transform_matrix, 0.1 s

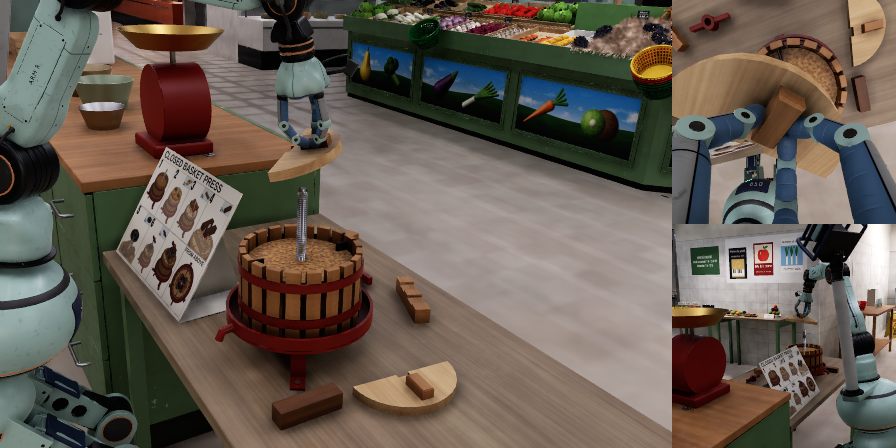R 458 -247 418, 21 5 -98, -63 -76 -17, 15, tips 0 -26 147, 7 8 143, -8 8 143. Base. Camera 28 -1291 701, 39 84 -37, 91 -41 4
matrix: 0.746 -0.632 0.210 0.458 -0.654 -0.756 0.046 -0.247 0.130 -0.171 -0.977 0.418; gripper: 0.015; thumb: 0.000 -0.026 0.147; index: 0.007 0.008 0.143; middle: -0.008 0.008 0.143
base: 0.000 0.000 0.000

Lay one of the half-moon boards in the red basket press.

matrix: 0.459 -0.882 0.106 0.452 -0.888 -0.457 0.048 -0.287 0.006 -0.116 -0.993 0.409; gripper: 0.001; thumb: 0.000 0.003 0.131; index: 0.006 -0.012 0.136; middle: -0.008 -0.011 0.137
